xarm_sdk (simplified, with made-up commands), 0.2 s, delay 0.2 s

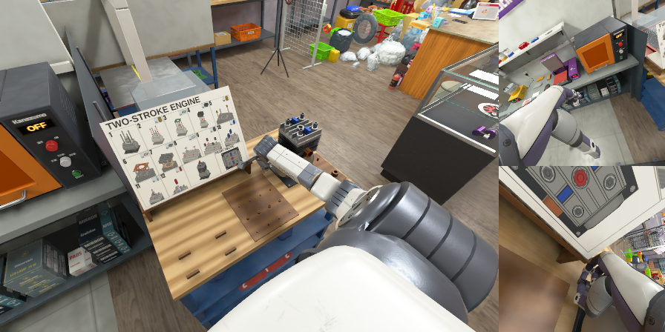R 529 -554 15, -20 -24 -95, 93 -34 -11, 0, tips 18 35 106, 19 56 108, 7 45 63, -10 41 57, -21 40 52. L 395 467 514, 0 -17 -98, -100 -1 0, 96, tips 15 12 123, 21 -106 124, 4 -106 125, -13 -107 122, -28 -104 102. Base. Head -44 47. Camera 107 -55 725, 49 -48 -73, -70 -72 0
right.set_servo_cartesian([529.1, -553.7, 14.5, -173.4, 16.9, 71.7])
right.set_gripper_position(2)
right.move_thumb(17.6, 35.3, 105.6)
right.move_index(19.4, 56.4, 108.1)
right.move_middle(6.6, 44.7, 63.2)
right.move_ring(-9.5, 41.4, 57.0)
right.move_little(-21.5, 40.2, 51.7)
left.set_servo_cartesian([395.4, 466.7, 513.9, -180.0, -10.0, -89.7])
left.set_gripper_position(850)
left.move_thumb(15.0, 12.0, 123.1)
left.move_index(21.1, -105.6, 124.2)
left.move_middle(4.0, -106.2, 125.3)
left.move_ring(-12.6, -106.9, 121.5)
left.move_little(-28.2, -104.4, 102.2)
base.move(0.0, 0.0, 0.0)
head.move(-44.1, 46.9)

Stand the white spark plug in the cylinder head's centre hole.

right.set_servo_cartesian([530.6, -553.1, 30.0, -173.4, 17.0, 80.0])
right.set_gripper_position(0)
right.move_thumb(19.3, 47.5, 98.9)
right.move_index(21.3, 43.8, 100.0)
right.move_middle(6.6, 44.8, 63.2)
right.move_ring(-10.5, 42.3, 56.1)
right.move_little(-21.4, 41.2, 50.8)
left.set_servo_cartesian([395.5, 466.5, 513.8, -180.0, -10.0, -89.7])
base.move(0.0, -0.1, 0.0)
